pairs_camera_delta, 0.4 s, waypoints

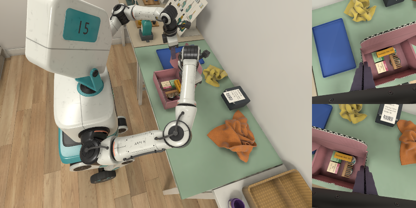R 169 -86 834, 16 39 91, 43 80 -42, 2. L 102 -278 939, 18 45 87, 14 87 -48, 2. Base. Camera 844, 10 -50 -86

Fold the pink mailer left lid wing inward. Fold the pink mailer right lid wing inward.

R: position x=-18 y=+0 z=+9 rotation rx=+1.8 ry=+12.1 rz=+6.6 grip=-2 | L: position x=-12 y=+16 z=+0 rotation rx=+2.1 ry=+1.2 rz=-13.9 grip=-2 | base forward=+0 left=+0 turn_left=+0.0
